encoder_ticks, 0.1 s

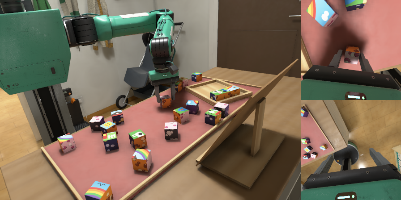R joints 116 45 -90 107 -67 102 -115, 514 -199 331, 0 0 -100, 0 -100 0, 110. L joints 96 88 -109 124 82 -80 21, 407 452 44, 0 1 -100, -27 -96 -1, 52. Torso joints 588. Base. Camera 1077 72 385, -83 38 -41, 46 88 -11
3362,2557,1027,3263,1284,3207,735,110,3145,3053,805,3463,2984,1140,2291,52,588,0,0,2048

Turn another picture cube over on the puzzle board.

3362,2556,1027,3263,1284,3207,735,110,3144,3054,805,3467,2981,1141,2295,52,588,0,0,2048
